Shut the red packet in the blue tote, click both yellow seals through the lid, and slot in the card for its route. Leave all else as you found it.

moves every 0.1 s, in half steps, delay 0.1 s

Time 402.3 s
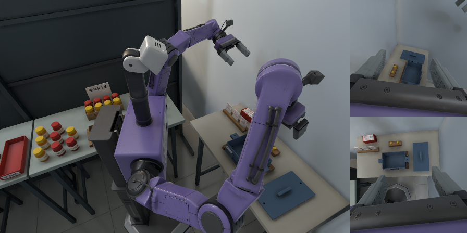C544 R574602341545585528553500415094e525625286 L572609448555534424418508444094e487589427

L500502500
L504510501499500504500
L515530503498500511500e510498518
L527558506496502521500e519498536
L538586508497504529500e527498554
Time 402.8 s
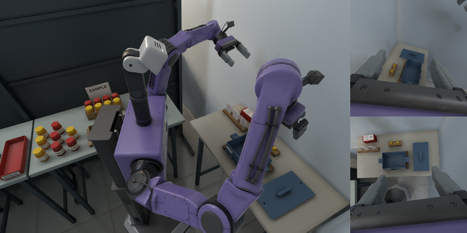C544 R574602340545585528553500415094e525625286 L574612449554536424417504444094e488589427

L542612508498506537500e538502566
L546634506500506540500e544508579
L544650505501508542500e550516592
L541660503507510540500e551524600
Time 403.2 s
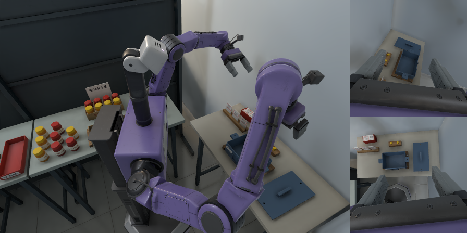C544 R574602341545585528553500415094e525625286 L581632450542545421416485447094e494589438

L537662502510512535500e551534608
L534660503514512526500e549544611
L536652507516512515500e543554614
L537638512518510505500e535562611
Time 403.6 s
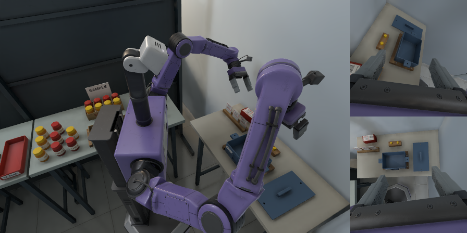C544 R574602341545585528553500415094e525625286 L588660450525557422417471452094e504594457

L543622518519508496500e528566607
L548602529520504487500e518568597
L552584537520500480500e511568589
L554566545520496477500e502566578
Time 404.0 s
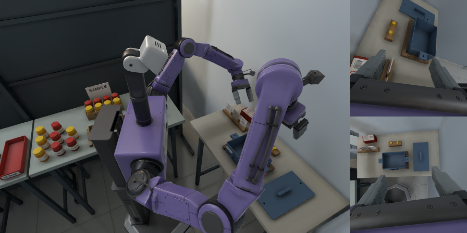C544 R574602341545585528553500415094e525625286 L596681453523564427414478454094e510606476

L550550547516494475500e497560567
L544536546514492478500e494550553
L536524540510492480500e493538541
L526516529509492487500e494526527
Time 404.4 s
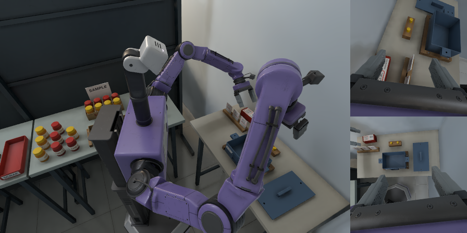C544 R574602341545585528553500415094e525625286 L604690461534567434414494450094e510617489

L513508516
hold
L500498500
hold
